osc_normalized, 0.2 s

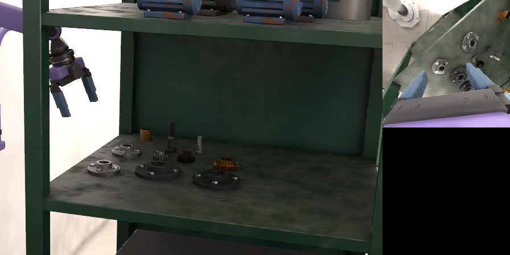R 346 22 1156, 29 18 -94, 41 87 29, 94. Camera 1018 -1588 1514, -21 95 -23, 97 23 5

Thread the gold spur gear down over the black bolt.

[0.219, 0.103, -0.168, 0.258, -0.032, -0.289, -1.00]
